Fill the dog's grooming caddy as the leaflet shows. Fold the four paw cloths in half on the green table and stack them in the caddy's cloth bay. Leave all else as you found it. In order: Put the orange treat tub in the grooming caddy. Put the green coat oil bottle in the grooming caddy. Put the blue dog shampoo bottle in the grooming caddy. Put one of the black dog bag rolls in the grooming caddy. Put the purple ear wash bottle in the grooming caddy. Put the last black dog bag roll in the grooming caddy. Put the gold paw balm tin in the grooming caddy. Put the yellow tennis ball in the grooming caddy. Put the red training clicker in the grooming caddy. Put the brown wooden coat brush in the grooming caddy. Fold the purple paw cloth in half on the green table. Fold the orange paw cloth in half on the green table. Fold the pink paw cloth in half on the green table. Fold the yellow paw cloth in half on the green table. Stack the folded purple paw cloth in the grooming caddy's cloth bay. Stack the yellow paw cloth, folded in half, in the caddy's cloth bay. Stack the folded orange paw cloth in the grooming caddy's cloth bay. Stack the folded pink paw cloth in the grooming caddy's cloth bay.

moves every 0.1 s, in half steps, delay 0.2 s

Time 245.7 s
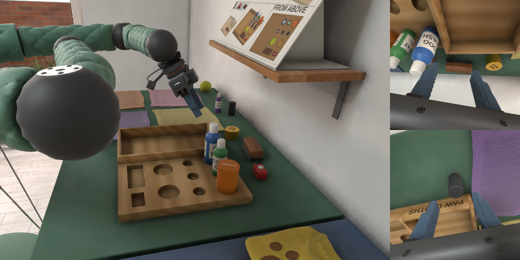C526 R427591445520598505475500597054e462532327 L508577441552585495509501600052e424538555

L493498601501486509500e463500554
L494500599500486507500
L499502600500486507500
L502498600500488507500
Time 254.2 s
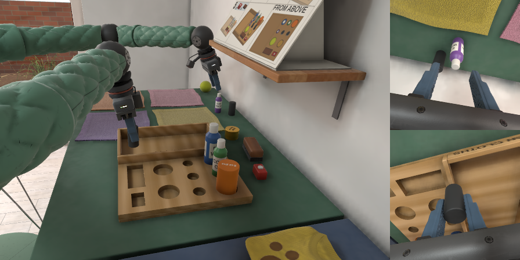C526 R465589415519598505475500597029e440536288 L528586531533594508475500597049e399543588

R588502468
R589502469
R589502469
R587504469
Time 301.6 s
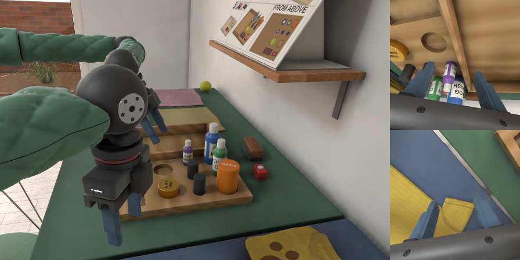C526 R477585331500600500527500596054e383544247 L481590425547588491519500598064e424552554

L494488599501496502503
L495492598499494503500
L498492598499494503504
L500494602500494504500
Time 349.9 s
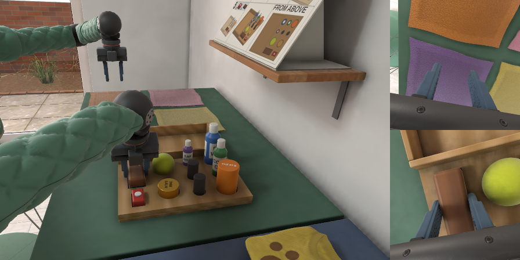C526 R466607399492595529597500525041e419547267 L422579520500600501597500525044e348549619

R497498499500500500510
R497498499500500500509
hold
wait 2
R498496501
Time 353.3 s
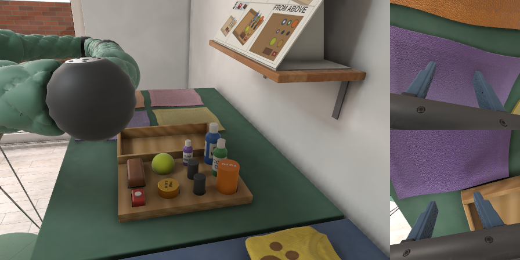C526 R435597461500600499598500520058e466532340 L425607509500600500598500520060e358563614

R497544502 L499514498
R499536498 L499512498
R498530497e502518503 L499508498e503502498
R499518498 L499504498
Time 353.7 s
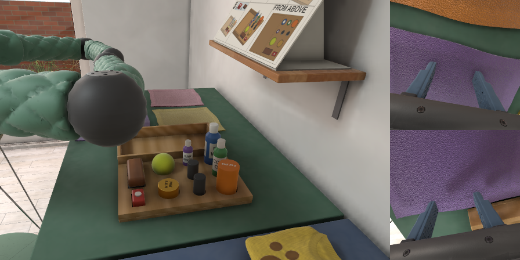C526 R433608465500600500598500520058e468539345 L425611509500600500598500520060e357565614

R499510498 L499502498
hold
hold
hold
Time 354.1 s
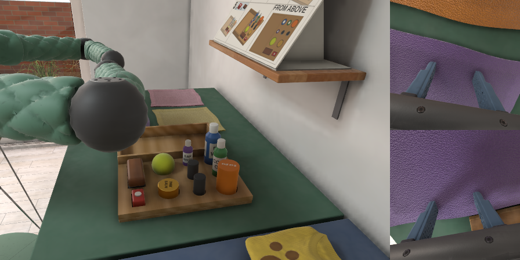C526 R433613465500600500598500520058e468541346 L425613509500600500598500520060e357565614

hold
hold
R500498496 L500496496
L498496494
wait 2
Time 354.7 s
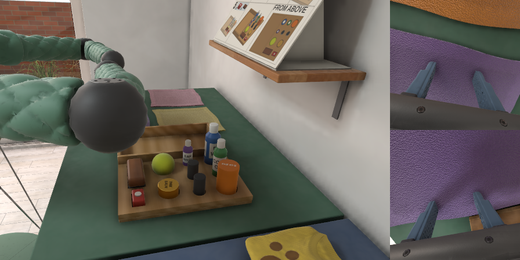C526 R433613465500600500598500520058e468541345 L425613508500600500598500520060e358565614

L499496498
hold
R498500497 L499498498
R498502497 L499502498
R499502498 L499502498
R499502498 L499502498
R499504498 L499502498
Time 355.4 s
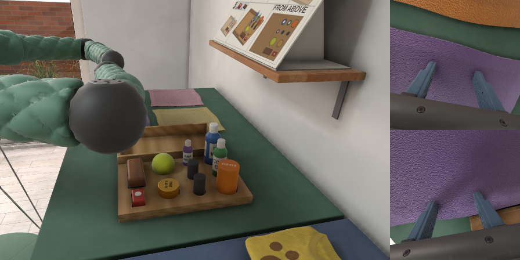C526 R433613465500600500598500520058e468541345 L425613508500600500598500520060e358565614

L499504498
hold
R499502498500500500495 L499502498500500500492
hold
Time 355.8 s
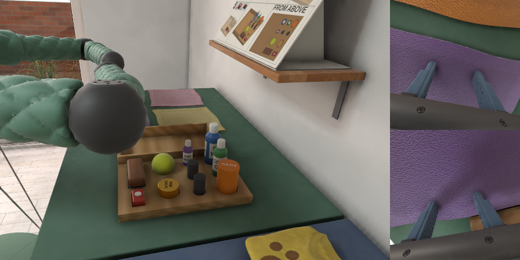C526 R433614465500600500598500520058e468542345 L425614508500600500598500520060e357565614

hold
R499504498 L499502498500500500504
R499502498500500500492 L498502497500500500494
hold
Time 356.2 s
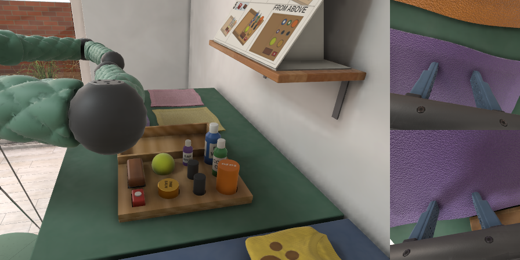C526 R433614465500600500598500520054e468542345 L425614508500600500598500520053e357565614

L499502498500500500493
hold
R499498498 L499498498
hold
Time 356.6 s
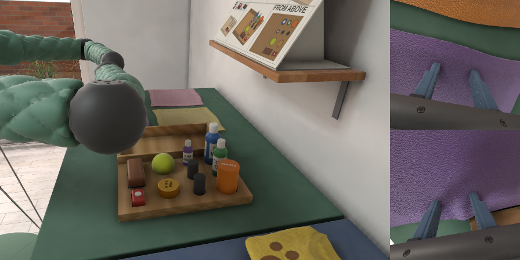C526 R433613465500600500598500520047e468542345 L425614508500600500598500520047e357565614

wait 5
R499502498500500500493 L498502497500500500493
hold
hold
R499502498 L499502498
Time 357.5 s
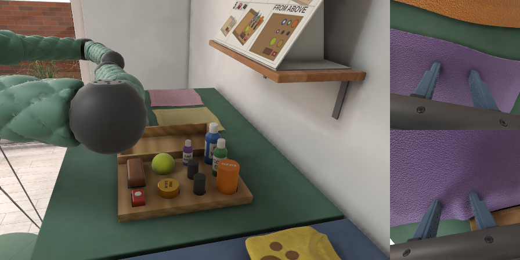C526 R433614465500600499598500520044e468542345 L425614508500600500598500520042e357565614

R498502497500500500493 L499502498500500500493
hold
R499504498500500500494 L499502498500500500493
hold
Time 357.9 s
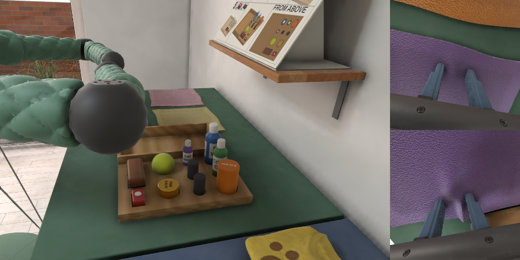C526 R433614465500600499598500520035e468542345 L425614508500600500598500520035e357565614

R499502498500500500492 L498502497500500500493
hold
R499502498500500500493 L499504498500500500493
hold
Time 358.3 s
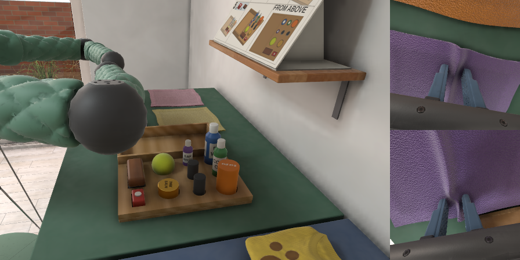C526 R433614465500600499598500520023e468542345 L425614508500600500598500520023e357565614

R498502497500500500493 L499502498501500502493
hold
R498504497500500500495 L498502497500500500496
hold
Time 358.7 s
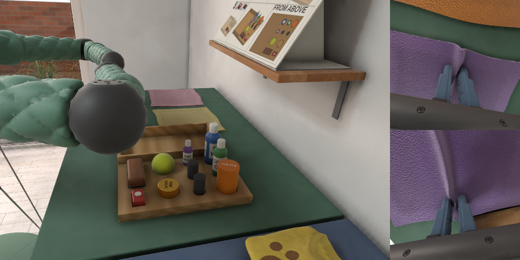C526 R433614465500600499598500520012e468542345 L425614508500600500598500520012e357565614

R498502497
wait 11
R498504497 L498504497
hold
L498502497
R498502497
hold
hold
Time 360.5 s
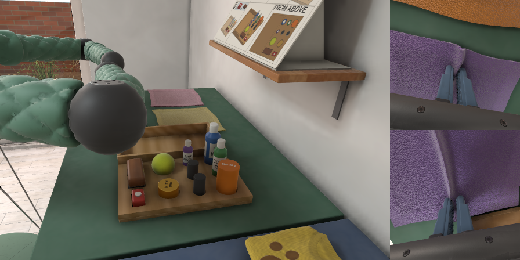C526 R434614465500600500598500520007e468542345 L425614508500600500598500520007e357565614

hold
R498504497
hold
R498502497
hold
hold
hold
R498504497
hold
hold
R498502497
hold
hold
R498504497
hold
R498502497
hold
hold
hold
hold
R498504497
hold
hold
R498502497
hold
hold
hold
R498504497
hold
R498502497
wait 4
R498504497
hold
hold
hold
R498500497 L496500498
R496496498 L496496498
R495488496 L496488498
R495478496 L496478498
R496468498 L496468498
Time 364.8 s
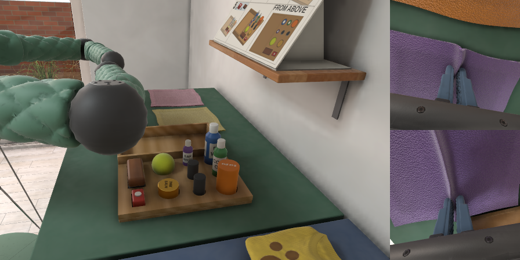C526 R433613465500600499598500520006e468541345 L425613508500600500598500520007e357565614

R494462499 L494462499
R494458499 L494458499
R494458499 L494458499
R496460498 L497458499
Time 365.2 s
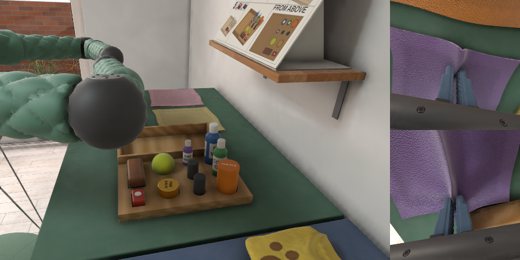C526 R433607465500600499598500520006e467538345 L424607509500600500598500520006e357562614

R496460498 L497458499
R494460499 L496460498
R494458499e498478501 L494460499
R494458499e498478501 L494458499
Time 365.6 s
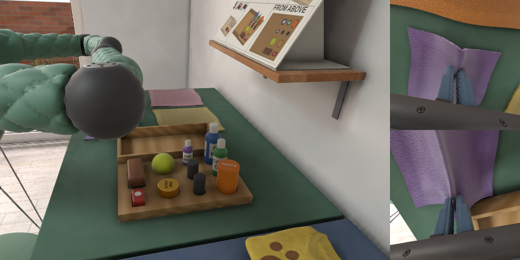C526 R432598465500600499598500520006e467533345 L423599509500600500598500520006e358559615

R494458499e498480501 L494458499
R496460498 L496460498
R496460498 L496460498
R496466498 L496464498
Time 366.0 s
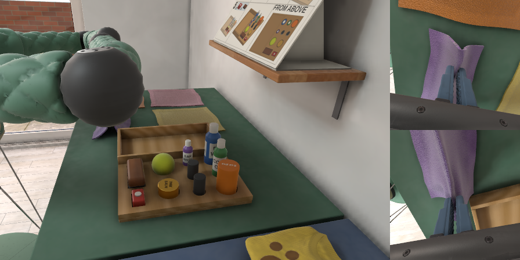C526 R431591465500600499598500520006e467529345 L423592509500600500598500520006e358556615

R497472499 L496472498
R497480499 L497480499
R496488498 L497486499
hold
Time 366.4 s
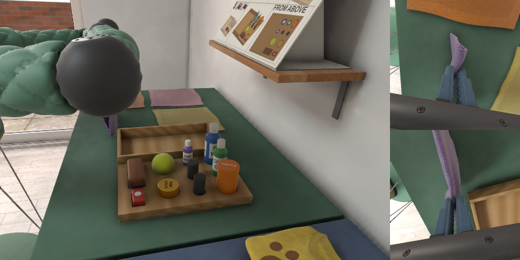C526 R431584465500600499598500520006e466525345 L422584509500600500598500520006e359552615

R499496498
hold
hold
hold
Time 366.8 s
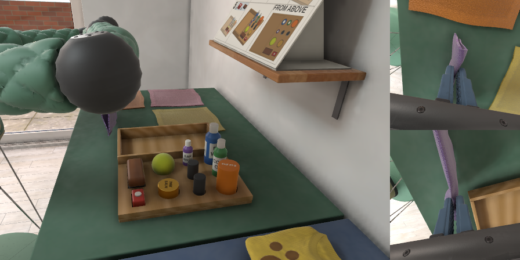C526 R431583465500600499598500520006e466524345 L422583509500600500598500520006e359552615

hold
hold
hold
hold
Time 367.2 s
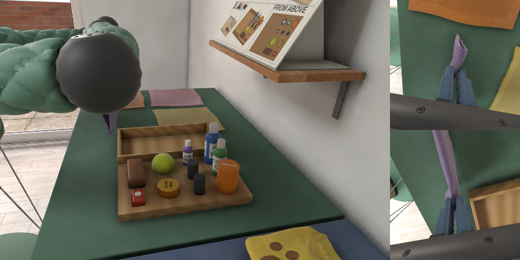C526 R431583465500600499598500520006e466524345 L422583509500600500598500520006e359552615

hold
hold
hold
hold
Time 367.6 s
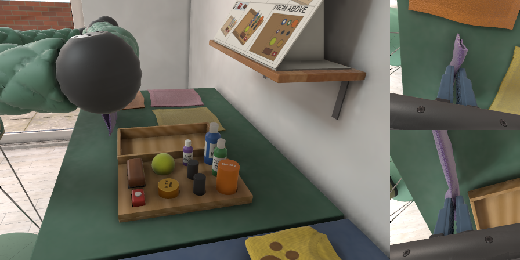C526 R431583465500600499598500520006e466524345 L422583509500600500598500520006e359552615

hold
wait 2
R498500497 L499500498
R498504497 L499504498
R499512498 L498510497e500502500
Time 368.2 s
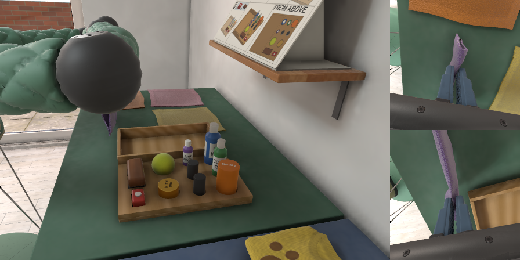C526 R431583465500600499598500520006e466524345 L422583509500600500598500520006e359552615

R501518497 L501516497
R506524498 L507522500
R513524501 L514526503
R525518506 L524520504
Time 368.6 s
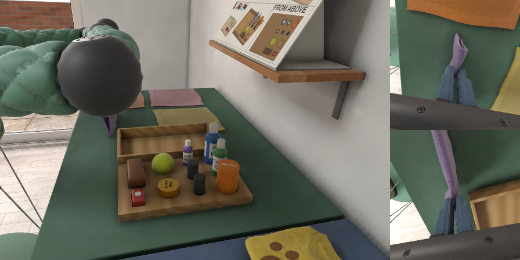C526 R431586465500600499598500520006e466526345 L422586509500600500598500520006e358552615

R530512507 L529510505
R535508506 L533506507502500499500
R533508507 L533508507
R533508507e502510503 L532510506
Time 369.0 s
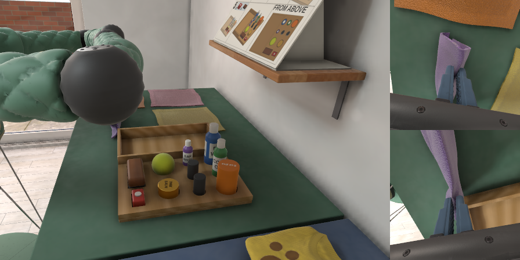C526 R436590467500600499598500520006e467529345 L427590510500600499598500520006e360555614

R532512506e502510506 L533510507
R532512506e502512503 L531512509
R530514507 L531514509
R530516507 L530514507
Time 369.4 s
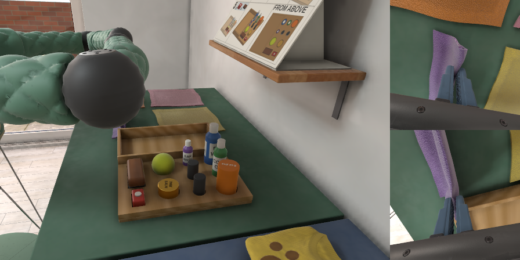C526 R444593468500600499598500520006e467531345 L435593512500600500598500520006e362557613

R529518508 L530516507
R528518506 L528518506
R528518506 L527520505
R527520505 L527520505
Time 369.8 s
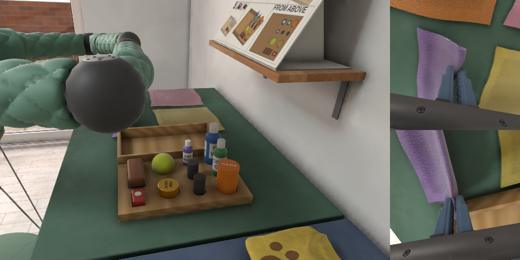C526 R450597470500600499598501520006e467534346 L442597514500600500598500520006e364559612

R527524505 L525522506
R524526504 L522524505
R522526505 L522526505
R519526504 L522526505
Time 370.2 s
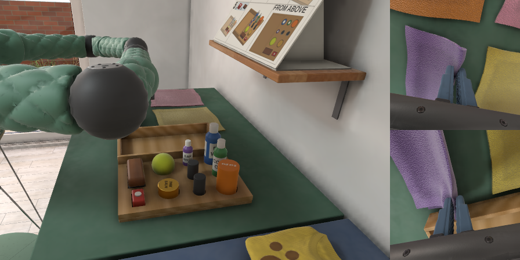C526 R456602472500600499598501520006e468537347 L447602516500600500598500520006e366561610

R518528503 L518526503e512512493
R514524500 L513522501e510508494
R510518501 L510518501
R506510501 L507512500
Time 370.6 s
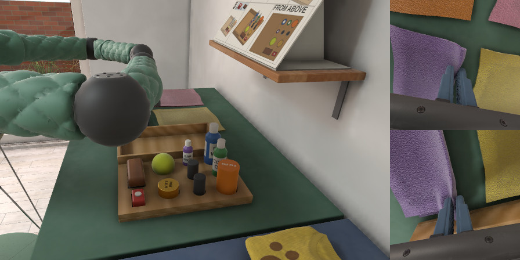C526 R460608473500600499598500520006e468540348 L452608517500600500598500520006e367563610

R503506501 L504506500500500500495
hold
hold
hold
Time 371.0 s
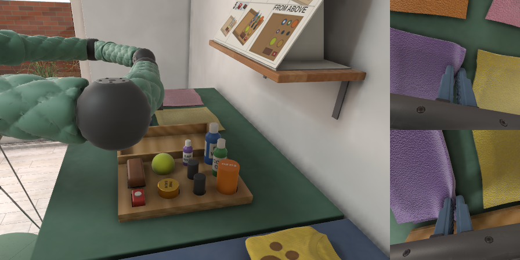C526 R462611473500600499598500520006e468542349 L453611517500600500598500520006e368564609

hold
L499498498
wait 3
R503498498500500500511 L503496501500500500512
R509498499500500500522 L508496502500500500524
R513496501 L513494501
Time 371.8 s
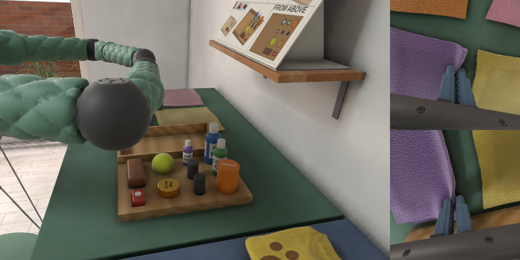C526 R462611473500600499598500520006e468542349 L454612517500600500598500520004e368564609

R513490501 L512490500
R507480500 L507482500
R502474499 L502474499
R499480498 L499478498
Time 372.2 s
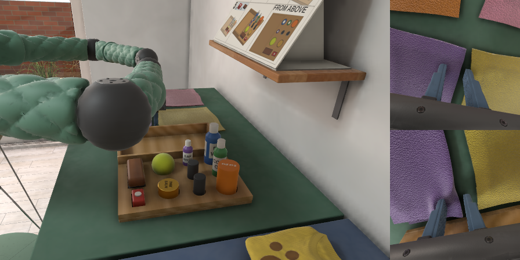C526 R465611474500600499598500520028e468542349 L456611518500600500598500520028e369564609

hold
R499498498
hold
R497496499
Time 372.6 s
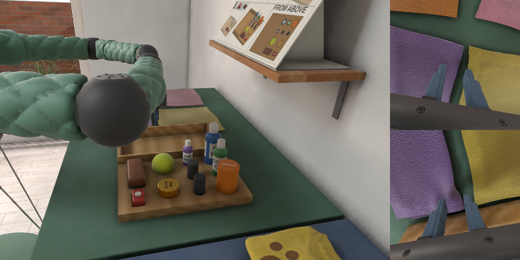C526 R465607474500600499598500520028e468540349 L456608518500600500598500520028e369563608

R494492502e502498506 L494492502
R491486508e502496515 L488484507
R481476519e504494528 L480474517
R470470531500500500504e505492535 L470468528502500499503
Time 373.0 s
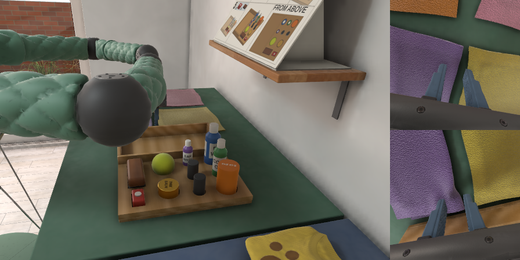C526 R465607475500600499598500520028e468539350 L456607518500600500598500520028e368562609

R456470547e506494555 L456470547502498499500
R448476559502498499509e506494570 L443476560500498500508
R440486569 L436486567
R440494569500498500505 L436492567500498500505
